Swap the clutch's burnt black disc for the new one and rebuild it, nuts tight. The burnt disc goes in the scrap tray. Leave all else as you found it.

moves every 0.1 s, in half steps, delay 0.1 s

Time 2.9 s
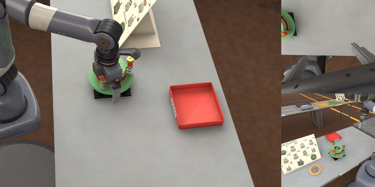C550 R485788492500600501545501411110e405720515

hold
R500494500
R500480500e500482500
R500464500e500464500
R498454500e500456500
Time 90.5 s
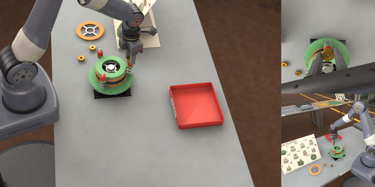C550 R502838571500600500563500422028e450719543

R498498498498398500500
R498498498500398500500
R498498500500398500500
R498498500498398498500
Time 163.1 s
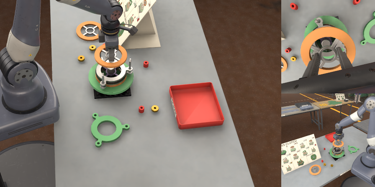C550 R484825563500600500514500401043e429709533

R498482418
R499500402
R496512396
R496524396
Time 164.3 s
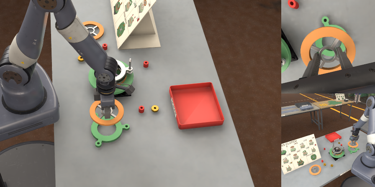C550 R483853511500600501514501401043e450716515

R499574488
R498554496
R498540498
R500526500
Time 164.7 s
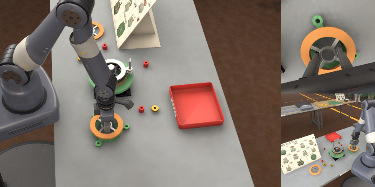C550 R482866509500600500514500401043e463725512

R500514500
R498506500
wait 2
R500498500
hold
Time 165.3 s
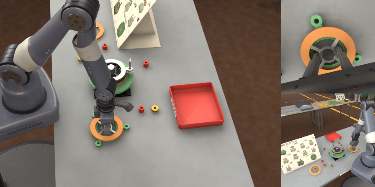C550 R482868509500600500514500401043e465727512

hold
hold
R498500500500500500510
hold
hold
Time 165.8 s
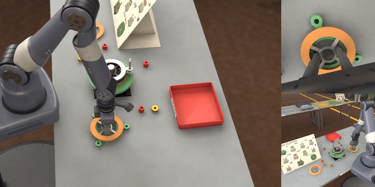C550 R483868509500600500514500401048e465727512

hold
hold
R500490500
R500480500500500500479
R498456502
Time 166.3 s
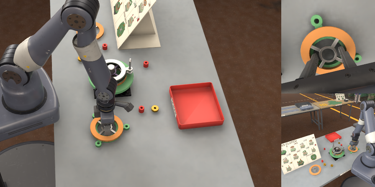C550 R483866509500600500514500401053e463725512

R498430504
R499410516
R498406530
R499408548
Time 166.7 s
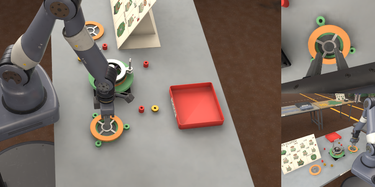C550 R483851512500600500514500401032e445714517

R500416566
R498430582
R499444592
R499458602
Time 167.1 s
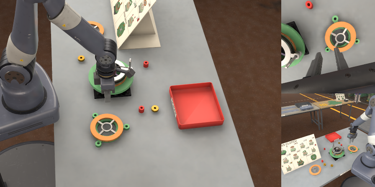C550 R482834527500600500514500401032e429708523

R500472606
R500480610
R500486612502498500500
R500492610
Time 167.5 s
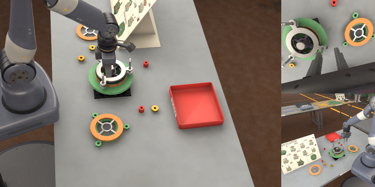C550 R482827550500600499514499401032e428708530

R498496614
R498506606
R499518590
R499524562
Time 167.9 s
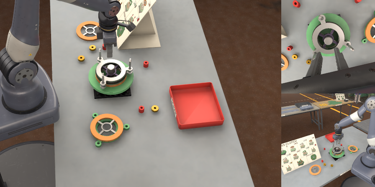C550 R482827573500600499515499401032e433711539

R500526532
R501520512
hold
hold
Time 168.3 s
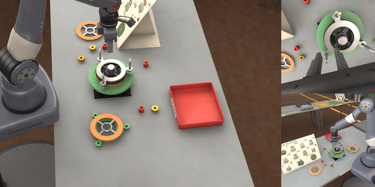C550 R482832580500600500515500401032e436713543

R500514498
R500530498
R500554500
R500568500
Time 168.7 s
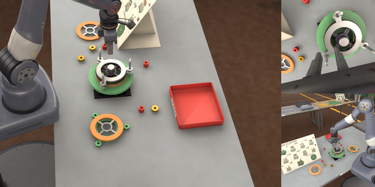C550 R482837580500600500515500401032e440715546

R500564500
R498548498
R498532498
R500518498
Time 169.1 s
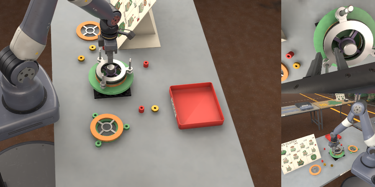C550 R482849580500600500515500401032e446720552

R500508498
hold
hold
R500498498500500500469
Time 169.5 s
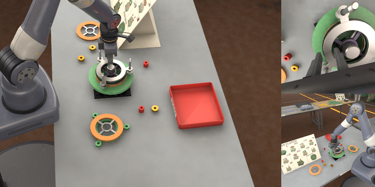C550 R482851580500600500515500401032e447721552

hold
hold
hold
R500498500
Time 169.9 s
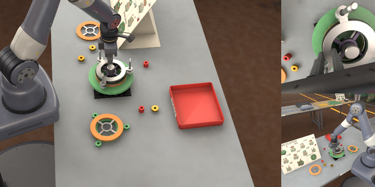C550 R482851580500600500515500401020e447721552

R500488500
R498474500
R500456500
R500442500
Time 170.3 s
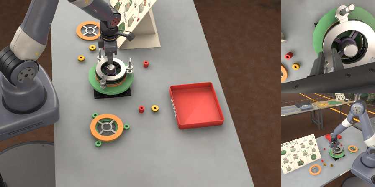C550 R482847580500600500515500401020e444719550

R500436498
R500436498
R500450500
R500466498
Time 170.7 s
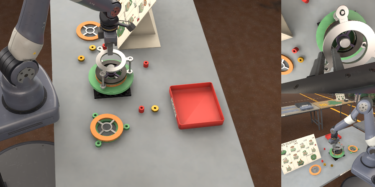C550 R482834580500600501515501401020e437714544

R500482498
hold
hold
R500486494
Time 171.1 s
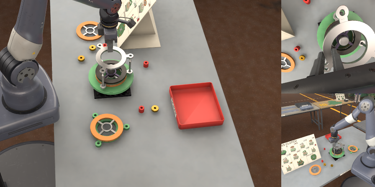C550 R482833580500600501515501401020e436713543

R499474486
R498464464
R497460438
R497464414
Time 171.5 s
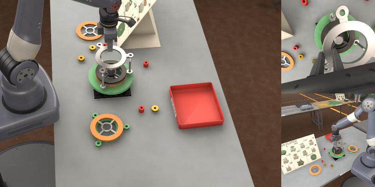C550 R482826573500600501515501401020e431710537

R497474398496500500500
R496482392
R496490392
R499502398
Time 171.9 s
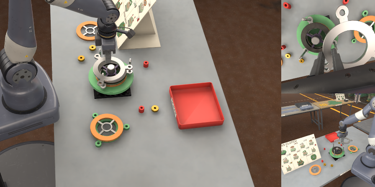C550 R481823551500600501515501401020e423707527

R499514400
R497534408
R498554416
R498570434
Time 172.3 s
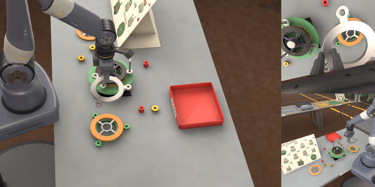C550 R481830531500600501515501401020e426708523

R499578452
R498590464
R499596474
R499588484
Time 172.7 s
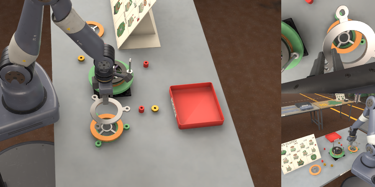C550 R480850523500600500515500401020e446714522

R498574492
R498556496
R498540498
R500522500
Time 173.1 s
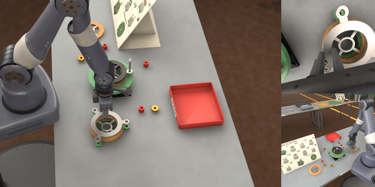C550 R480863522500600500515500401020e461723521

R500512500
hold
R498500500
hold
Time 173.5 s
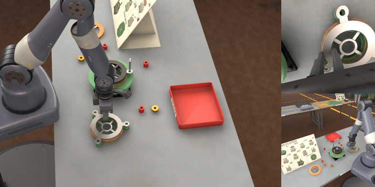C550 R480865522500600499515499401020e462724522

hold
R498500500502500500511
hold
hold
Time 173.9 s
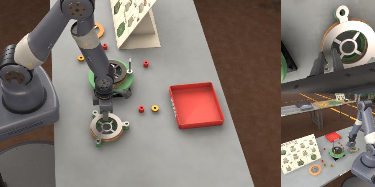C550 R480865522500600499515499401020e463724522

hold
hold
hold
R500498498
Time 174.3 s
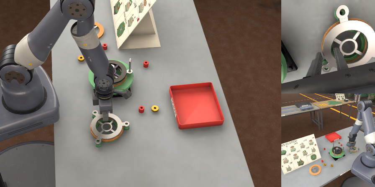C550 R480865522500600500515499401031e463724521

R500488498
R500472500500500500521
R498446502
R498422506
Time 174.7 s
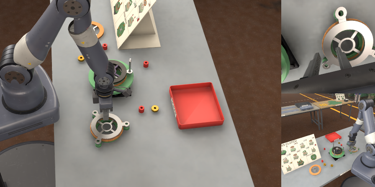C550 R480859522500600500515500401049e456720521

R499404514
R501398526
R502404540
R505414552
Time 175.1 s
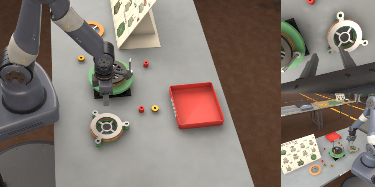C550 R480838527501600500515500401052e433709523

R506426568
R506442580
R507454594
R507468602
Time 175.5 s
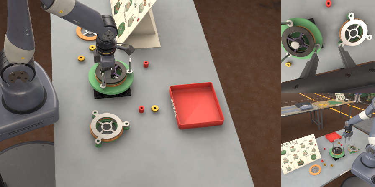C550 R482824544500600499515499401052e423707526

R507486602
R507504596
R506528574
R505544552
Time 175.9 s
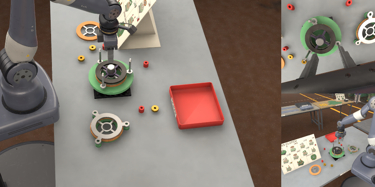C550 R483825564500600499515499401052e429709533

R503544526
R500532508
R500518500502500500500
hold
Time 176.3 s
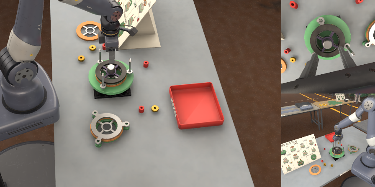C550 R484832568500600500515500401052e435711538

hold
hold
R498508500
R498522500
R500544500
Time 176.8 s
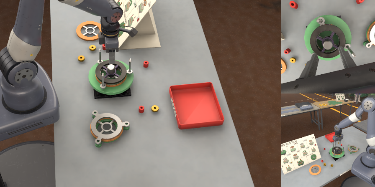C550 R483833568500600500515500401052e436712538

R500560500
R500564500
R500556500
R500546498
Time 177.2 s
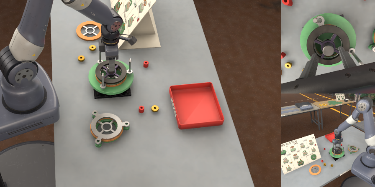C550 R484846568500600500515500401052e446717544

R498534498
R498522498
R500512500
hold
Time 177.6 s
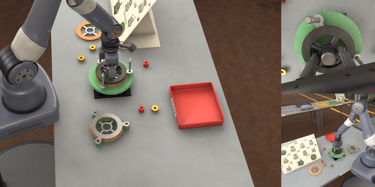C550 R483853568500600500515500401052e450720547

hold
R500498498502500500460
R500500498502500500460
R500500498500500500460
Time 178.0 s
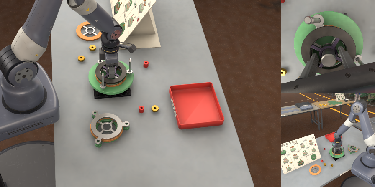C550 R484853568500600500515500401044e450720547

R498500500500500500490
R498498500500500500490
R498490500500500500490
R500476500
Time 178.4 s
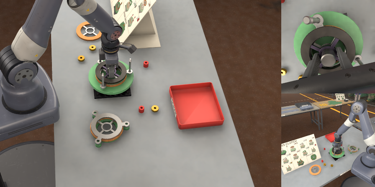C550 R483853568500600500515500401043e449720546

R500452500
R500434498
R498426498
R498430500
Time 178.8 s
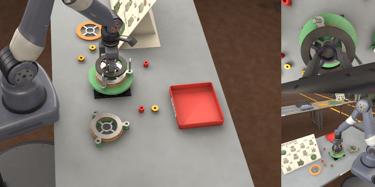C550 R483838568500600500515500401043e440714541

R500446500
R500468498
R500486498
hold
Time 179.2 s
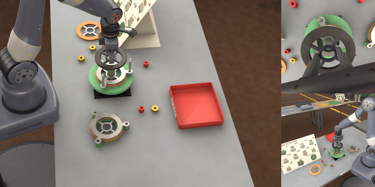C550 R483833568500600500515500401043e435712538

hold
hold
R506488496
R516478493
R541476484
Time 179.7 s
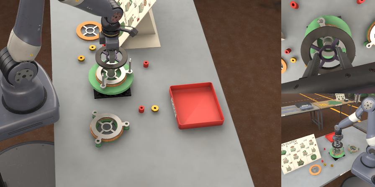C550 R485830567500600500515501401043e435711537

R569482474
R590494467498500500500
R598504463
R600510463
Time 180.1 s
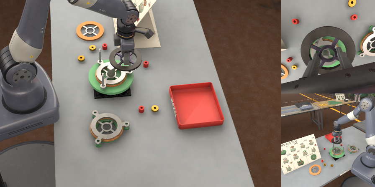C550 R503829561499600500515500401043e445715536

R602514463
R600518463
R602520463
R600522463
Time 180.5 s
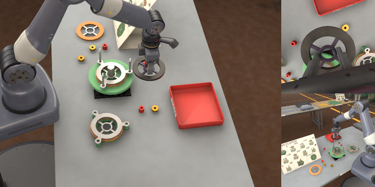C550 R526833553499600500515500401043e461724535

R598524465
R596528465
R596532465500498498500
R592540465
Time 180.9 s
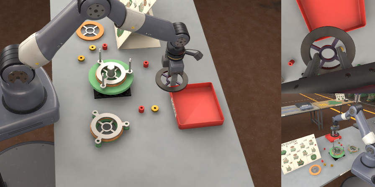C550 R548840545499600500516500401043e477739532

R584548469
R569556474
R551558481
R529548488
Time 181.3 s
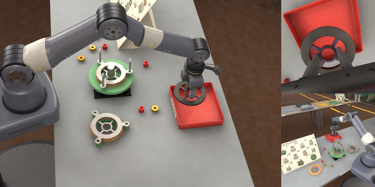C550 R564852540500600500517500401043e489757530

R510530497
R500512502
hold
hold
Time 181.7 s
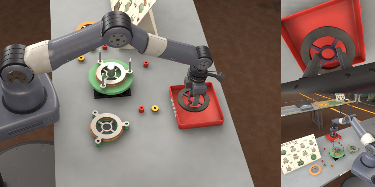C550 R566857539500600500516500401043e490760530

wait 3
R498496500
hold
R498496500
hold
hold
R500506502
R500518504
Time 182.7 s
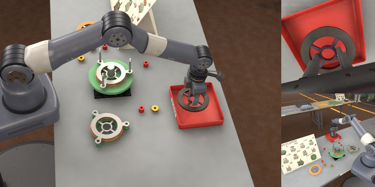C550 R566857540500600500516500401043e490760530

R500534504
R500544502
R500542500
R498532500
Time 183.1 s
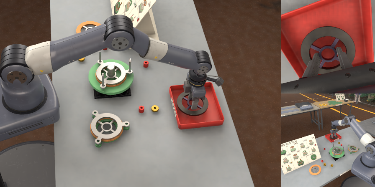C550 R566866540500600500516500401043e493766531

R498520498
R498510498
R500502500
R498500500
